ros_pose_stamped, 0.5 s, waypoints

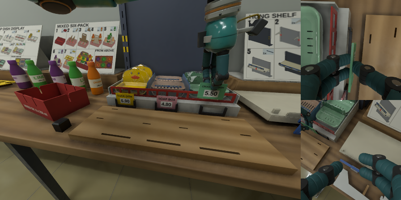R 433 -370 291, 46 32 -83, 57 -82 0, 23, tips 0 -20 145, 12 19 146, -12 20 146. L 493 -100 91, 13 -19 -97, -99 -4 -13, 0, tips 0 9 144, 12 -6 146, -12 -6 146. Base. Head 11 26. Camera 193 18 174, 88 18 -44, 20 -98 0
right_pose: {position: {x: 0.4335, y: -0.3698, z: 0.2910}, orientation: {x: -0.912, y: -0.287, z: -0.281, w: 0.087}}
right_gripper: {position: 0.0229}
right_thumb: {thumb_x: 0.0000, thumb_y: -0.0204, thumb_z: 0.1449}
right_index: {index_x: 0.0115, index_y: 0.0195, index_z: 0.1464}
right_middle: {middle_x: -0.0115, middle_y: 0.0197, middle_z: 0.1463}
left_pose: {position: {x: 0.4933, y: -0.0998, z: 0.0910}, orientation: {x: 0.713, y: -0.691, z: 0.115, w: 0.024}}
left_gripper: {position: 0.0000}
left_thumb: {thumb_x: 0.0000, thumb_y: 0.0086, thumb_z: 0.1443}
left_index: {index_x: 0.0115, index_y: -0.0057, index_z: 0.1459}
left_middle: {middle_x: -0.0115, middle_y: -0.0056, middle_z: 0.1459}
base: {forward: 0.0000, left: 0.0000, turn_left: 0.000}
head: {pan: 0.200, tilt: 0.455}

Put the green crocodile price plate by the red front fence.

right_pose: {position: {x: 0.4334, y: -0.3697, z: 0.2910}, orientation: {x: -0.912, y: -0.287, z: -0.281, w: 0.088}}
right_gripper: {position: 0.0233}
right_thumb: {thumb_x: 0.0000, thumb_y: -0.0210, thumb_z: 0.1448}
right_index: {index_x: 0.0115, index_y: 0.0200, index_z: 0.1464}
right_middle: {middle_x: -0.0115, middle_y: 0.0198, middle_z: 0.1463}
left_pose: {position: {x: 0.5101, y: -0.1249, z: 0.0705}, orientation: {x: 0.713, y: -0.690, z: 0.124, w: 0.019}}
left_gripper: {position: 0.0006}
left_thumb: {thumb_x: 0.0000, thumb_y: -0.0098, thumb_z: 0.1341}
left_index: {index_x: 0.0115, index_y: 0.0093, index_z: 0.1382}
left_middle: {middle_x: -0.0115, middle_y: 0.0092, middle_z: 0.1383}
base: {forward: 0.0001, left: 0.0000, turn_left: 0.000}
head: {pan: 0.199, tilt: 0.455}
